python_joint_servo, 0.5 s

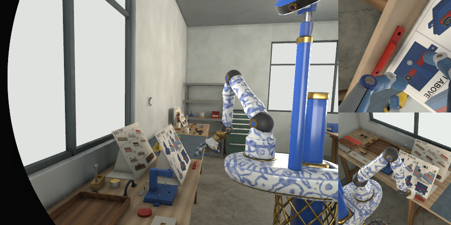R joints 53 39 -5 136 -67 -41 11, 388 -253 75, 65 3 -76, 76 3 65, 70, tips 0 12 129, 51 29 147, -51 29 147. Torso joints 582. Base. Camera 230 1152 485, 26 -96 -9, -96 -26 2
arm.servo_j([0.926, 0.673, -0.087, 2.366, -1.175, -0.710, 0.184])
arm.gripper.move(0.070)
arm.move_thumb(0.000, 0.012, 0.129)
arm.move_index(0.051, 0.029, 0.147)
arm.move_middle(-0.051, 0.029, 0.147)
torso.move(0.582)
base.move(0.000, 0.000, 0.000)

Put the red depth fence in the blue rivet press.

arm.servo_j([0.920, 0.706, -0.091, 2.357, -1.141, -0.725, 0.148])
arm.move_thumb(0.000, 0.012, 0.126)
